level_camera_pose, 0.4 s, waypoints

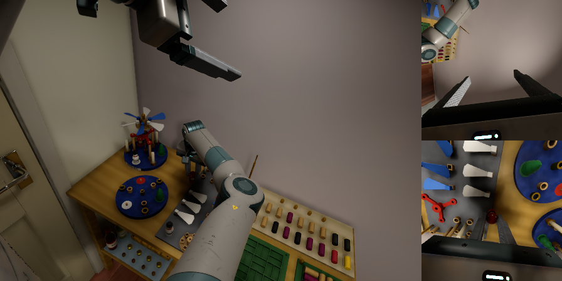R 13 735 656, 5 99 11, -91 0 41, 31. L 38 107 416, 69 44 58, -24 -61 75, 128. Base. Camera 1610, 8 63 77, 99 -12 0
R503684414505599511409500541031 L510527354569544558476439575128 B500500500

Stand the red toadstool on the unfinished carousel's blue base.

R460677412500599512400500505021 L509527354
